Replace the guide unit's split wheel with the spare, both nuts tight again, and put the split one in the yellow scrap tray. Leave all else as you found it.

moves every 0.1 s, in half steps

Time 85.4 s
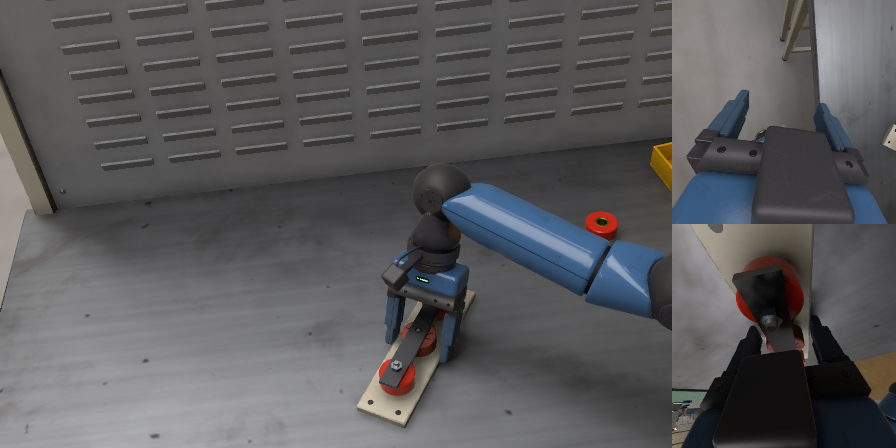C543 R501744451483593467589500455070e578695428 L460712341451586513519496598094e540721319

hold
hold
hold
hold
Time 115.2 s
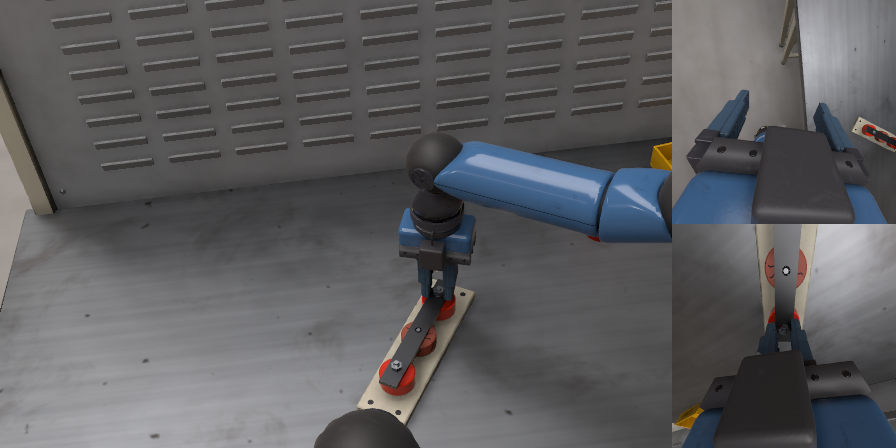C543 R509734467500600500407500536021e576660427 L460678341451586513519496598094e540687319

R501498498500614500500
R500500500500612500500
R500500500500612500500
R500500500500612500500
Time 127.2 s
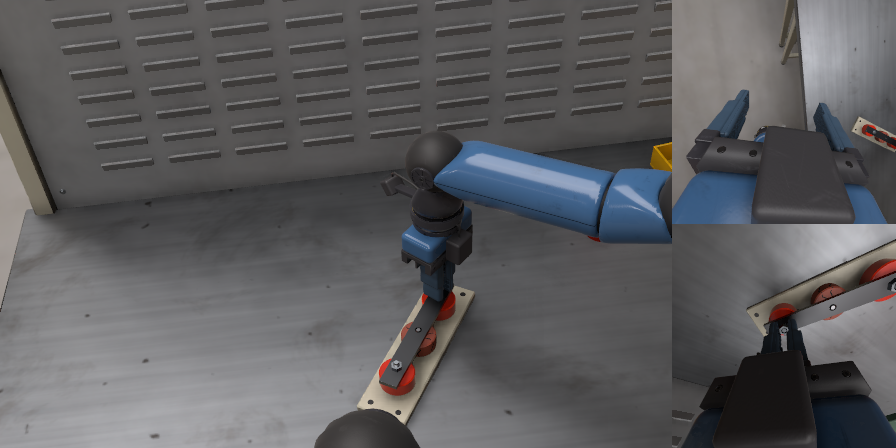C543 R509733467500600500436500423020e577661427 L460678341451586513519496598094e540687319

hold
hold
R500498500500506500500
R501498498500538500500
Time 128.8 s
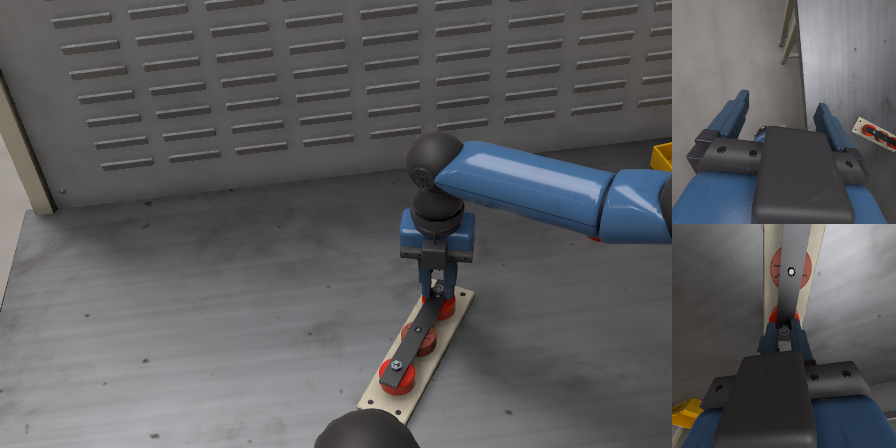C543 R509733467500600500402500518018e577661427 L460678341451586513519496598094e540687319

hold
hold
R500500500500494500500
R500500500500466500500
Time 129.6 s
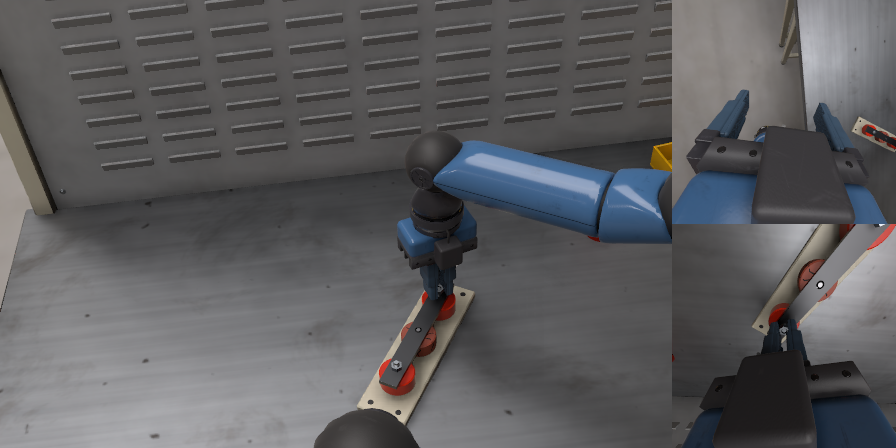C543 R509733467500600500408500461012e577661427 L460678341451586513519496598094e540687319

R500494500500486500500
R500488500500498500500
R500486500
R501486498
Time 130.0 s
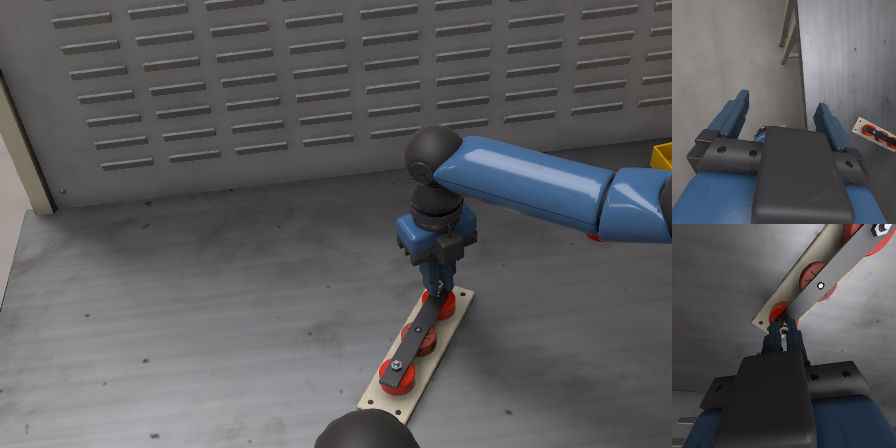C543 R509730467500600500409500459012e577661427 L460678341451586513519496598094e540687319

R501486498
R502492501
hold
R500498500
hold
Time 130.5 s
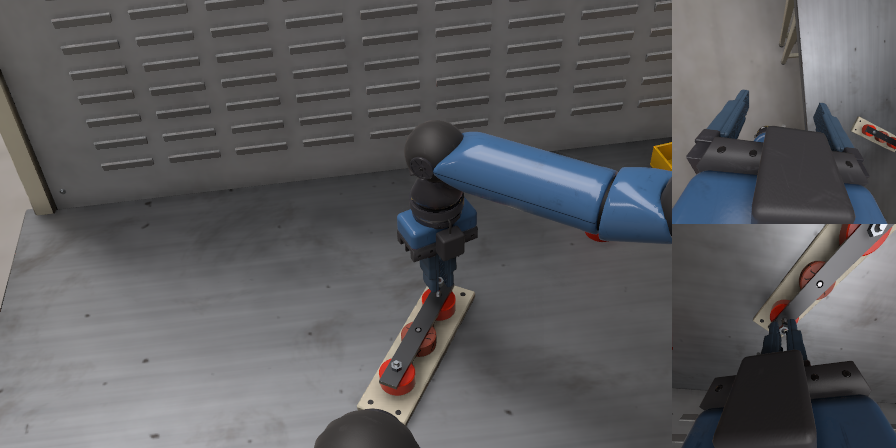C543 R509729467500600500409500459012e577661427 L460678341451586513519496598094e540687319

R502500497500502500500
R515498491500516500500
R529496485500536500500
R543496477500562500500
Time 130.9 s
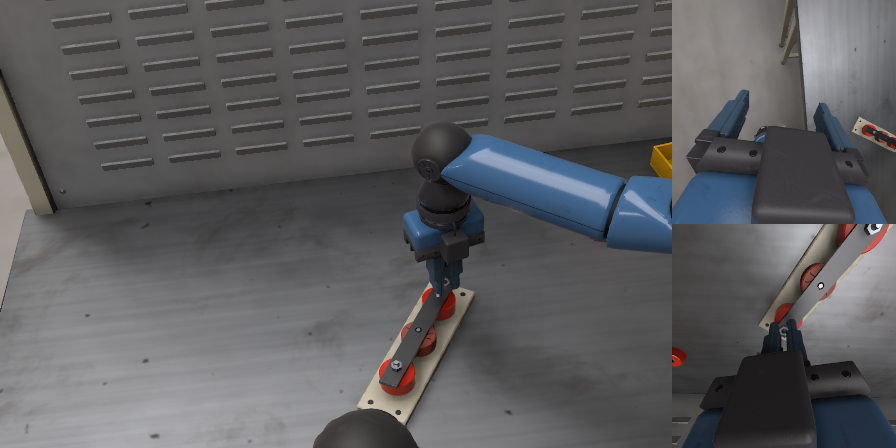C543 R512729466500600500404500472012e581666425 L460678341451586513519496598094e540687319

R552498472500582500500
R554508473500590500500
R547522475500594500500
R532540482498594499500
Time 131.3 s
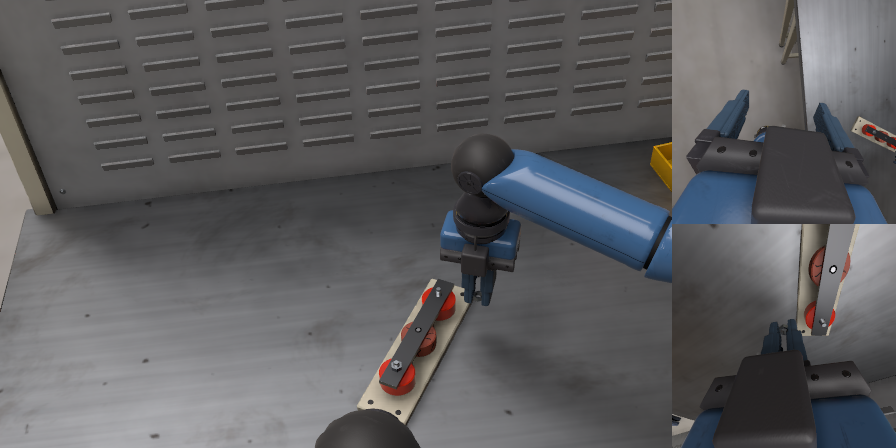C543 R523731460500600500408500538012e592676418 L460678341451586513519496598094e540687319

R517554491498590499500
R507558498500570500500
R503552500500548500500
R500536500500526500500
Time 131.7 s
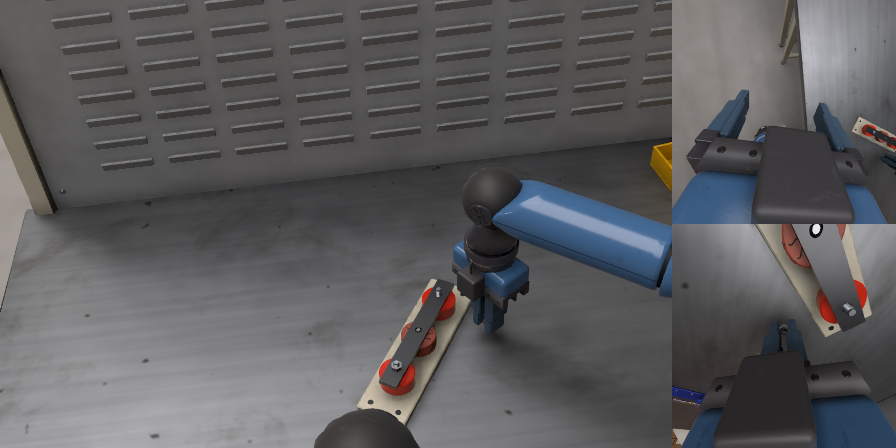C543 R526743459500600499441501581012e594677417 L460678341451586513519496598094e540687319

R500522500
hold
hold
hold
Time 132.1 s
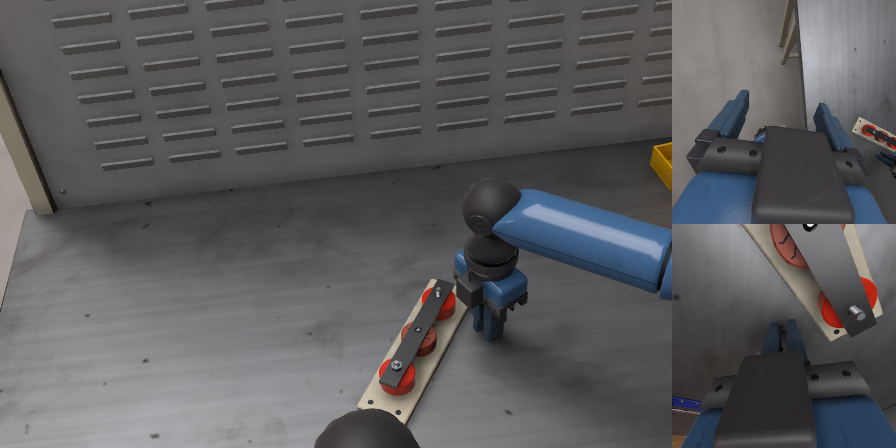C543 R526746459500600500444500583012e593677418 L460678341451586513519496598094e540687319

R500500500
R500500500500500500515
hold
hold
hold
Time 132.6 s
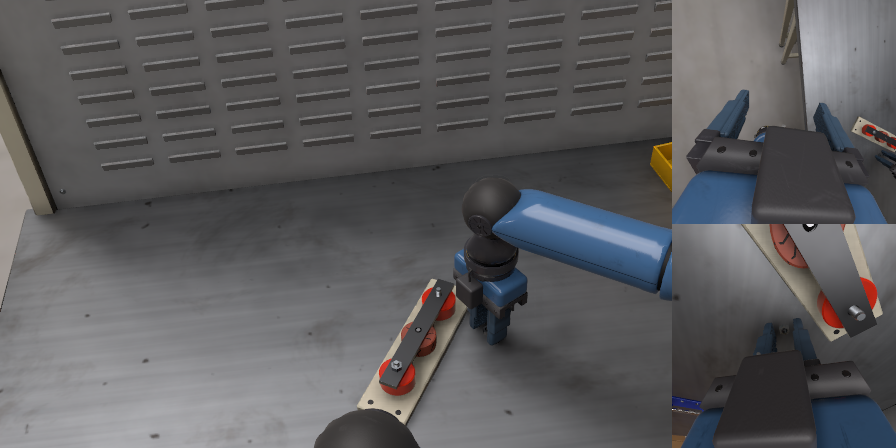C543 R526746459500600500444500583027e593677418 L460678341451586513519496598094e540687319

R500496500
R500484500500502500500
R500466500500512500500
R497450498500544500500
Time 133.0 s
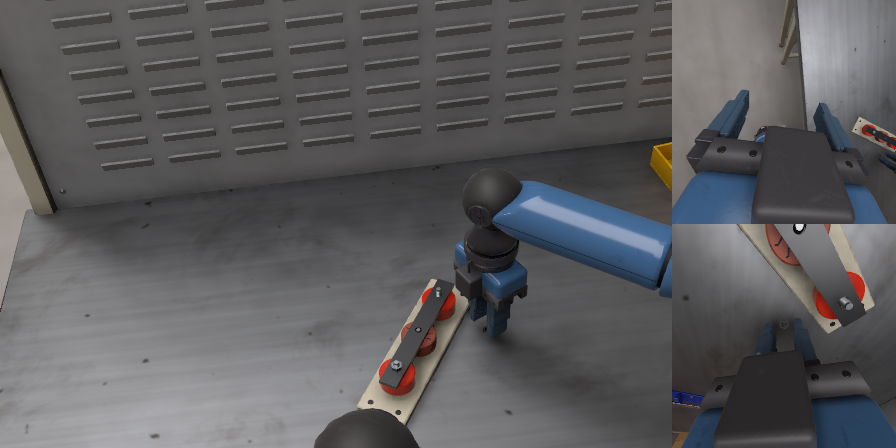C543 R526740459500600500451500587027e594677417 L460678341451586513519496598094e540687319

R494442495500578500500
R489444491500594500500
R483450487500598500500
R473460482498598499500
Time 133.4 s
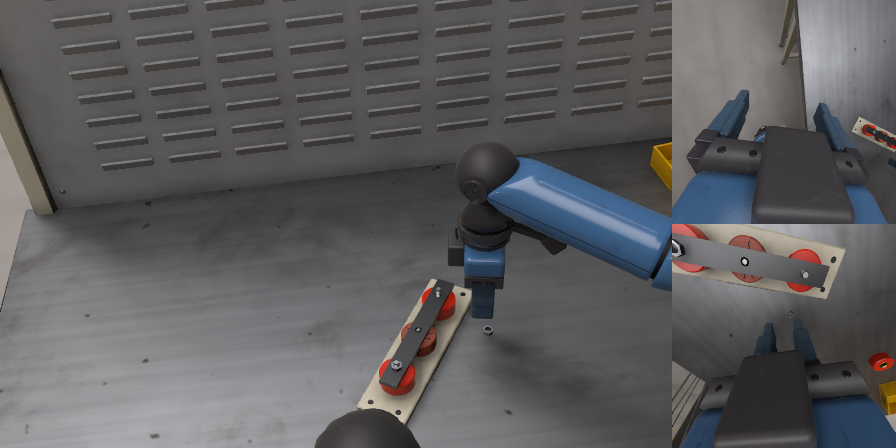C543 R522729456500600500520500598027e593676417 L460678341451586513519496598094e540687319

R469468478498596499500
R467478477500596500500
R464484475500598500500
R462490473500598500500
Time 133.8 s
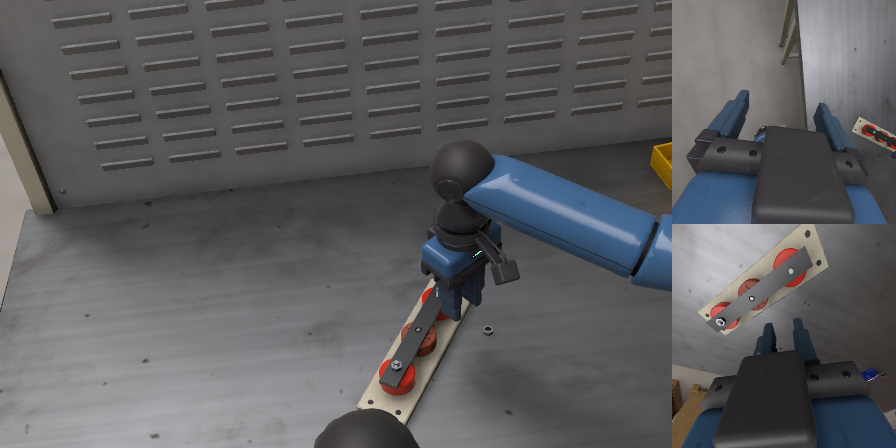C543 R515724451500600500582500558027e587673416 L460678341451586513519496598094e540687319

R461496472500596500500
R462498473500596500500
R460498474500598500500
R458500473500598500500
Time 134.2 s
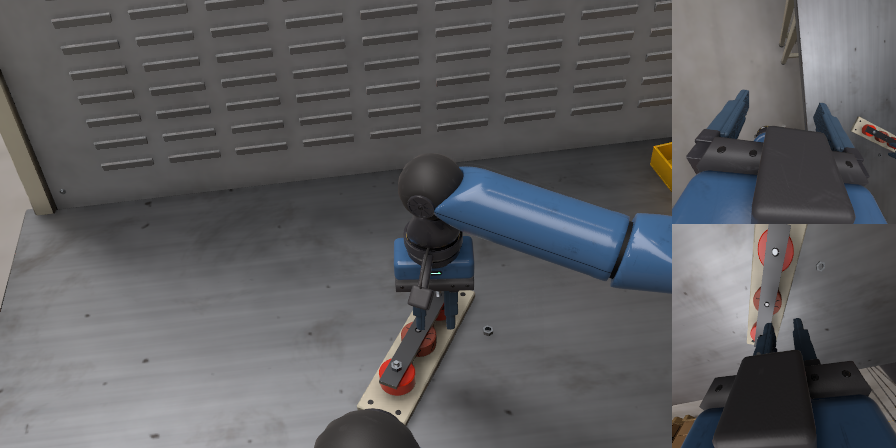C543 R506724445501600500599499486027e580669415 L460678341451586513519496598094e540687319

R456502471500598500500
R456504469500596503500
R454506467500592503500
R462510473500570500500
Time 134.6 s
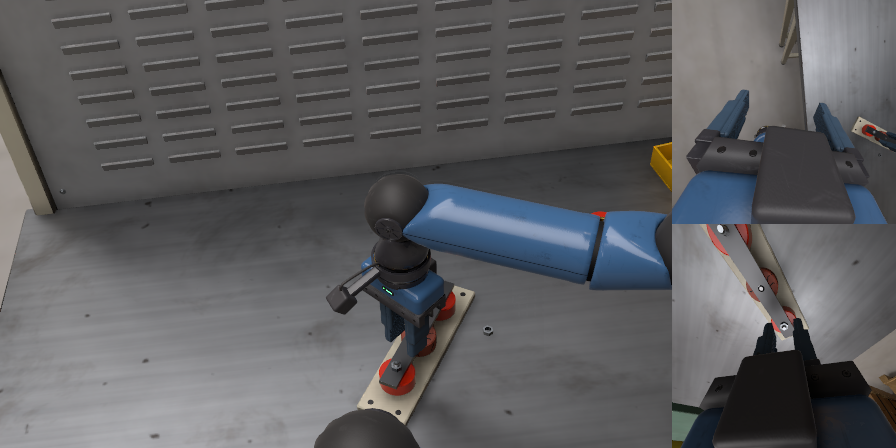C543 R496725438500600500567499425027e572663413 L460678341451586513519496598094e540688319

R475512483500546500500
R489508491500524500500
hold
hold
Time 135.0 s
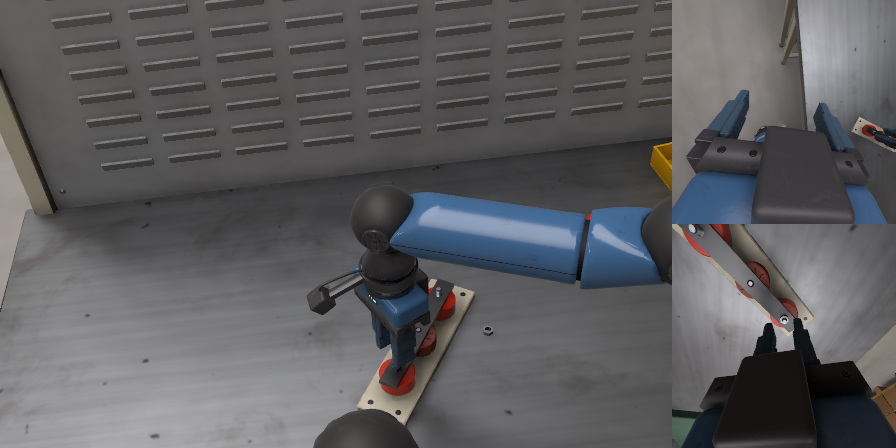C543 R493727436501600500554499416027e569659413 L460678341451586513519496598094e540687319

hold
R500500500
R500502500
R500510500500504500500
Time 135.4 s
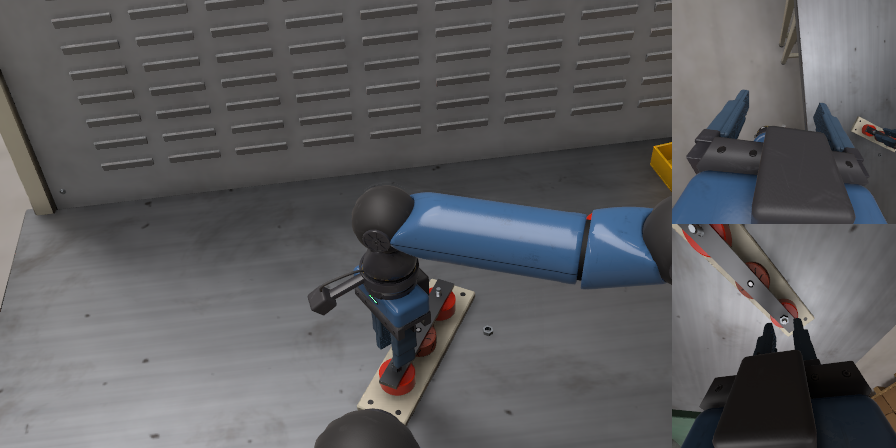C543 R493727436501600500554499416027e569659413 L460678341451586513519496598094e540687319

R501520498500510500500
R501524498502510501500
R501526498502506501500
R503522500
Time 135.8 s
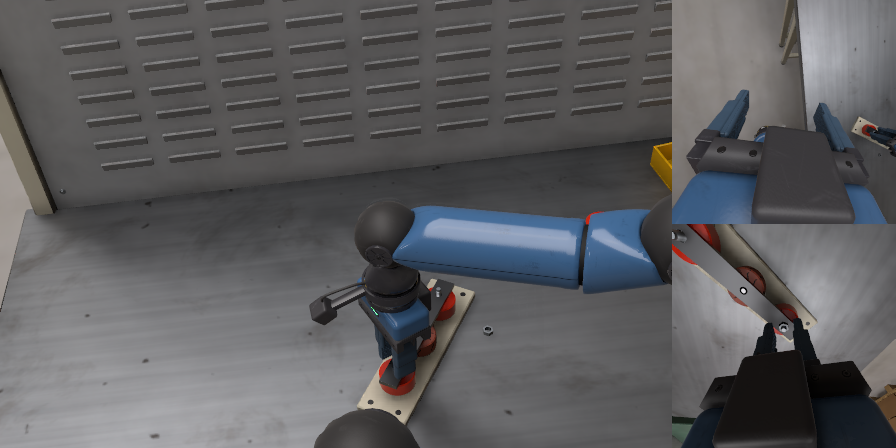C543 R494733436501600500549500413027e568659413 L460678341451586513519496598094e540687319

R500516500
hold
hold
hold
hold
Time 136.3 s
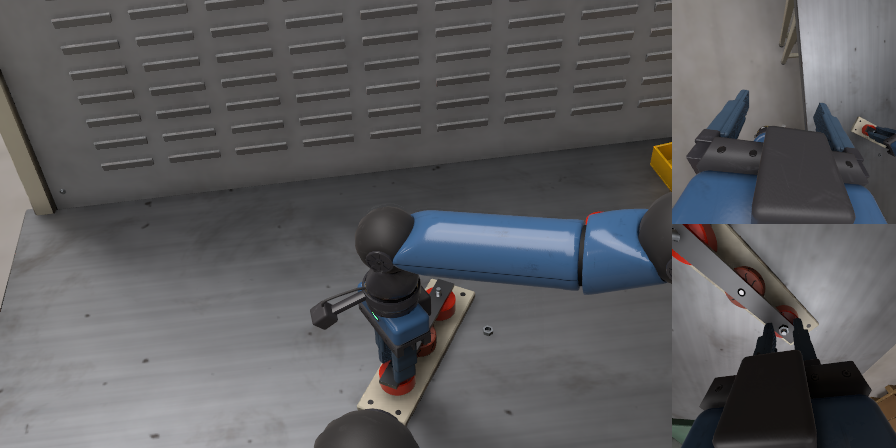C543 R494734436500600500549500413027e568658413 L460678341451586513519496598094e540687319

R500500500500502500473
hold
hold
hold
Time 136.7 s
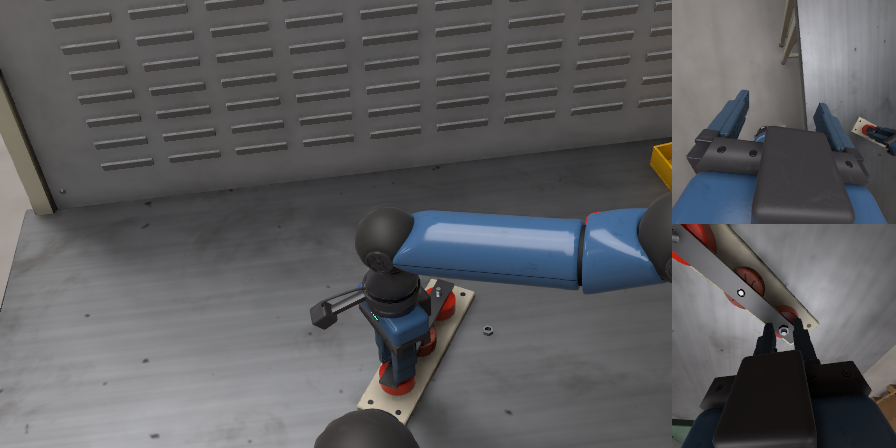C543 R493735436500600500548500412022e568658413 L460678341451586513519496598094e540687319

hold
hold
hold
hold
R500498500500472500500
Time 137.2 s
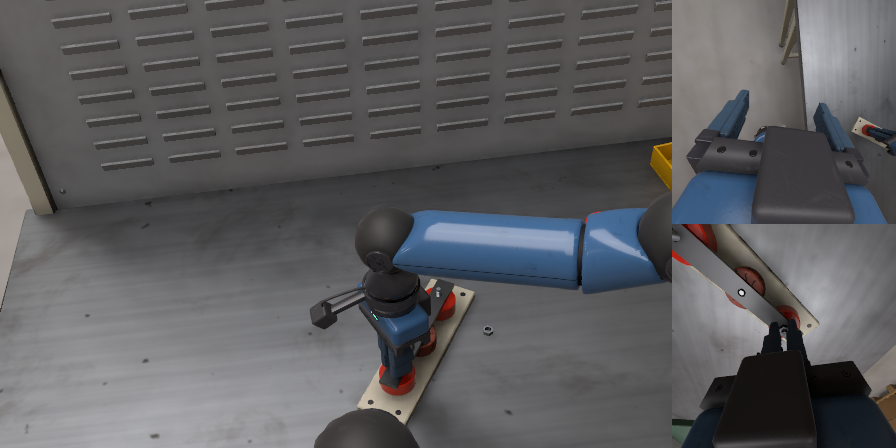C543 R493735436500600500548500412012e568658413 L460678341451586513519496598094e540687319

R500498500500426500500
R500498500498396499500
R500498500498386499500
R501498498499386502500
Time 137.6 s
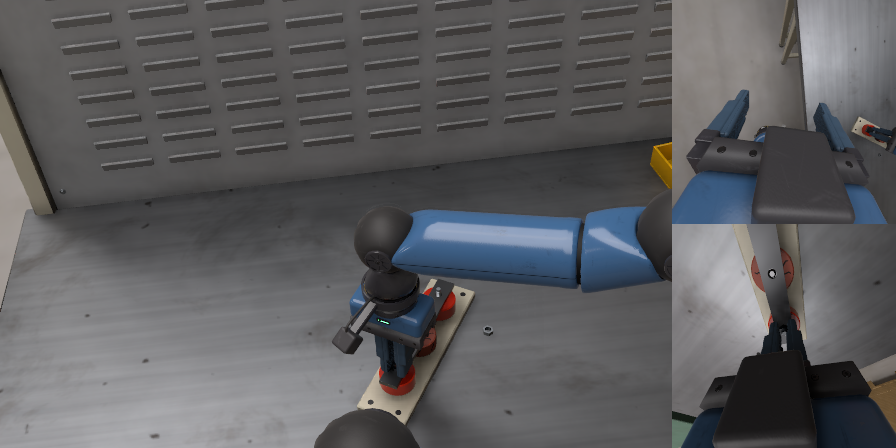C543 R493734436501600500594499465012e567657413 L460678341451586513519496598094e540687319

R501498498499386502500
R503498500500384500500
R503498500500386500500
R503498500500386500500
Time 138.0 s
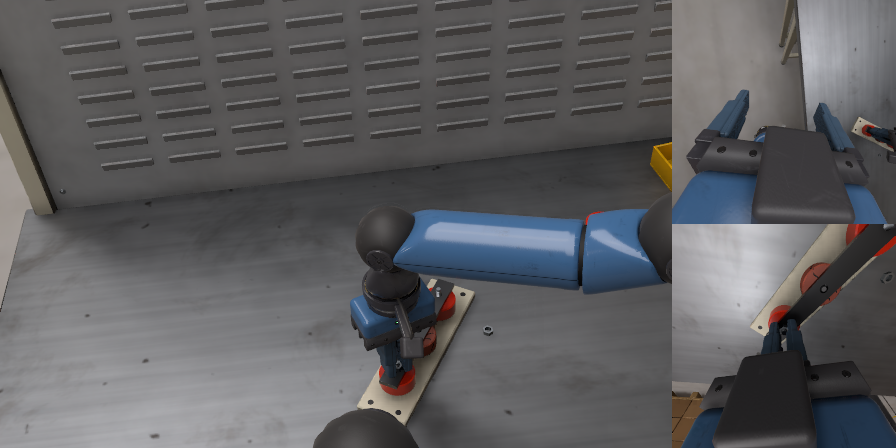C543 R493734436500600500587500550012e568658413 L460678341451586513519496598094e540687319

R503498500500386500500
R503498500501386498500
R503498500501386498500
R503498500500386500500
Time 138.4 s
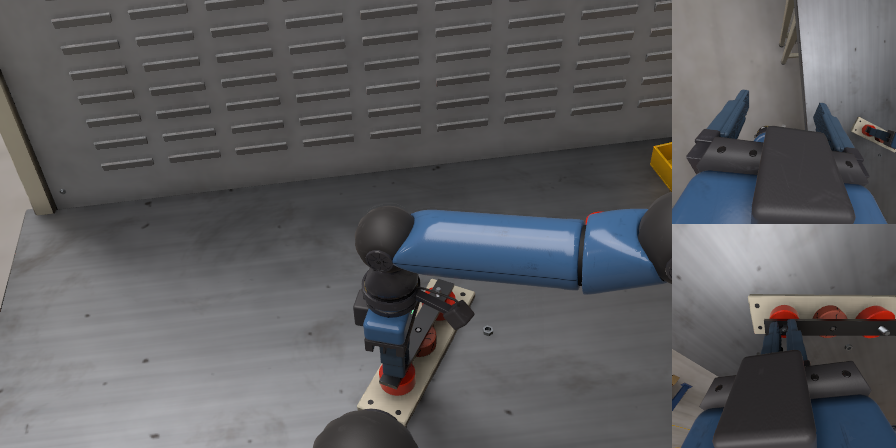C543 R493734436500600500516500599012e568658413 L460678341451586513519496598094e540687319

R503498500500384500500
R503498500501384498500
R503498500501386498500
R502498501500386500500
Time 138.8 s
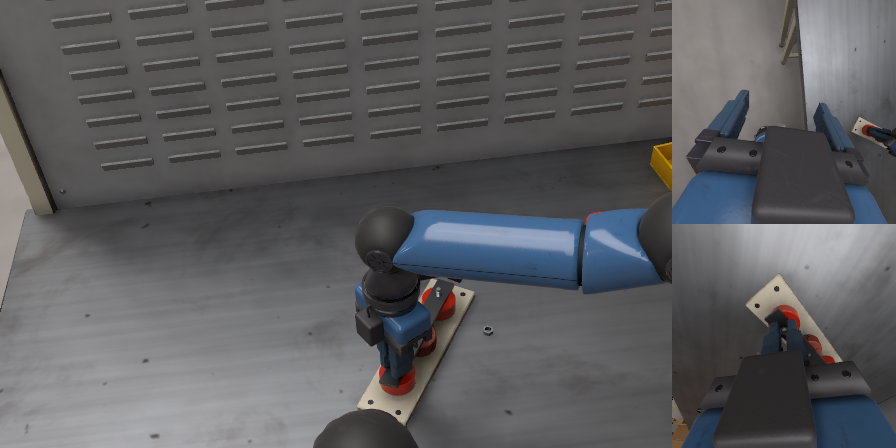C543 R493734436500600500434500575012e568658413 L460678341451586513519496598094e540687319

R502498501500384500500
R502498501500386500500
R502498501500386500500
R502498501500386500500
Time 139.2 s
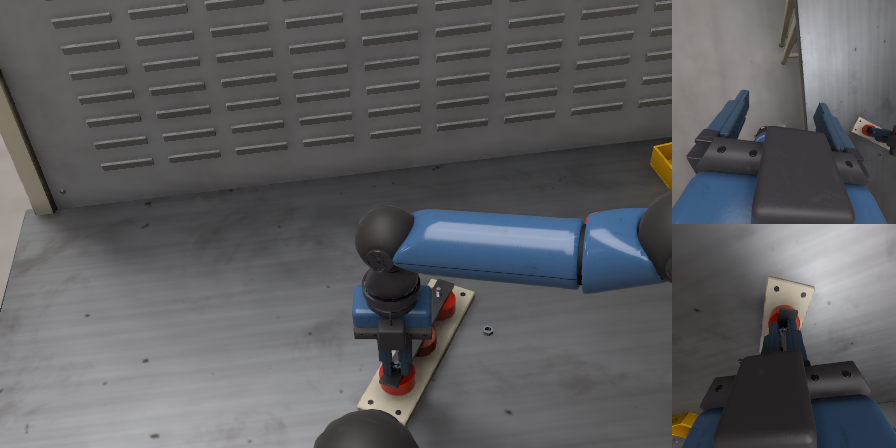C543 R493734436500600500400500496012e568658413 L460678341451586513519496598094e540687319

R502498501500386500500
R502498501500386500500
R502498501500384500500
R502498501500412500500
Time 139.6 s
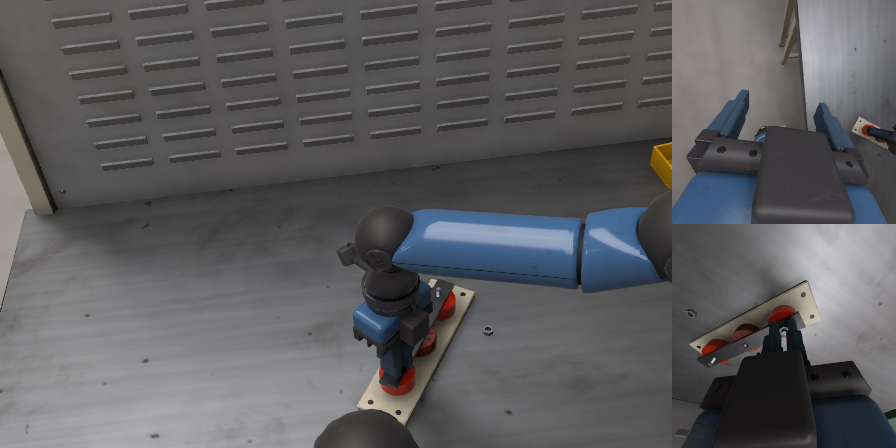C543 R493734436500600500440500420012e568658413 L460678341451586513519496598094e540687319

R502498501500458500500
hold
hold
R502498501500502500510
R502498501500502500509
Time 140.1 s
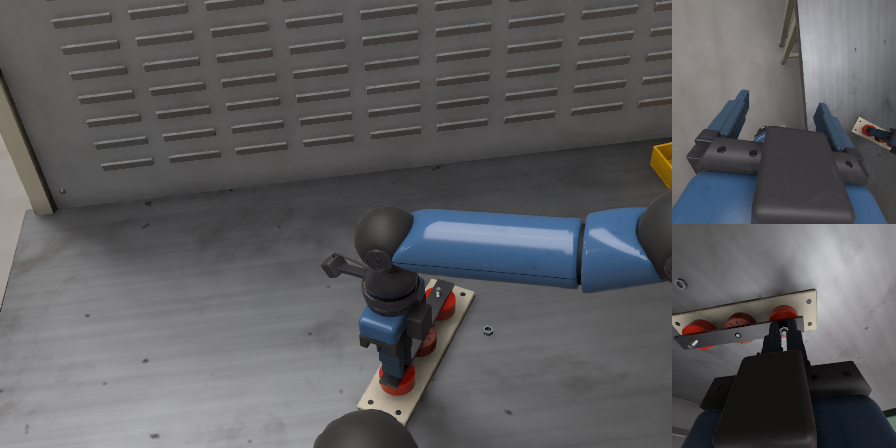C543 R493734436501600500456500410012e568658413 L460678341451586513519496598094e540687319

hold
hold
hold
hold
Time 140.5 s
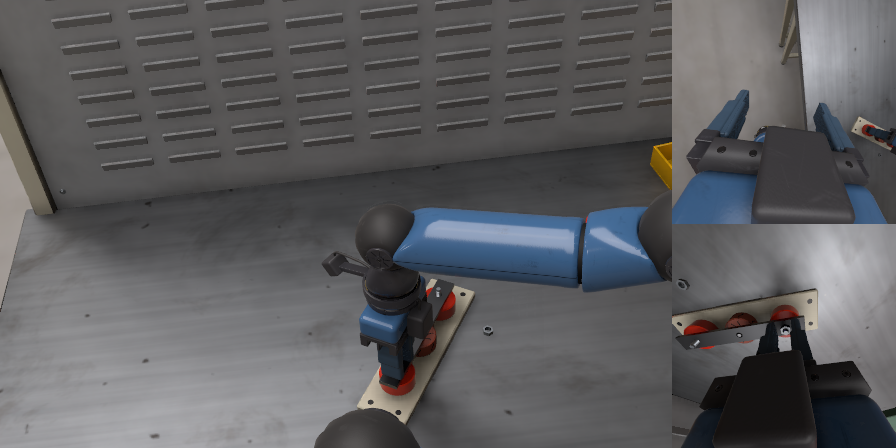C543 R494734436501600500455500410021e568658413 L460678341451586513519496598094e540687319

R498500499500508500500
R498500499500548500500
R500500500502592501500
R501500498500610500500
